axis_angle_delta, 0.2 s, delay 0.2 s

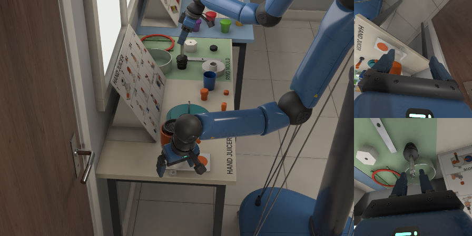R 513 -520 925, 34 -5 -94, 16 99 0, 34. L 525 288 944, 15 -30 -94, 89 45 0, 92. Base. Camera 510 1350 1984, 1 -78 -63, -100 -2 1

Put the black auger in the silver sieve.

right position: 0.0 0.0 0.0; gripper: 0.0
base: 0.0 0.0 0.0
